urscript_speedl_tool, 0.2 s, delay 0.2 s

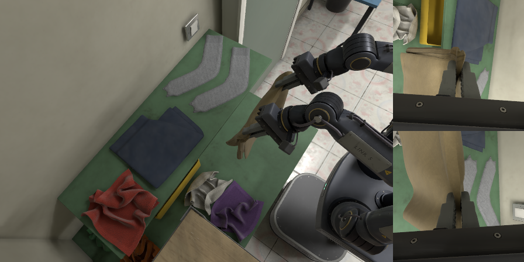R 196 701 447, -69 72 8, -62 -64 46, 7. L 84 701 292, -69 72 8, -62 -64 46, 7. Base. Camera 2070, -9 91 40, 100 10 0

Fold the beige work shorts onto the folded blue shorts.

speedl(in_tool([0.017, 0.040, -0.025, -0.24, -0.01, -0.10]), a=5) # right
rq_move(243) # right
speedl(in_tool([0.016, 0.039, -0.026, -0.26, 0.00, -0.11]), a=5) # left
rq_move(245) # left
set_base([0.000, 0.000, 0.00])
